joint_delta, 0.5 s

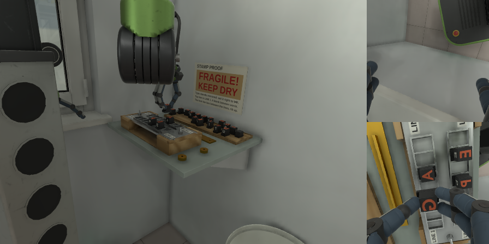R joints -30 -14 118 -31 -84 -124, 381 -106 121, -5 2 -100, -88 47 5, 19, tips 0 -18 145, 12 18 147, -12 19 147. L joints -22 -49 126 0 -97 2, 153 193 52, 32 -11 -94, -88 32 -34, 126, tips 0 75 145, 12 -74 147, -12 -74 147. Torso joints 791. Base. Camera -312 -472 309, 87 37 -31, 41 -91 4

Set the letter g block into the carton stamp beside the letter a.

R500484506517526477485t500505498i500495498m500497499 B500500500
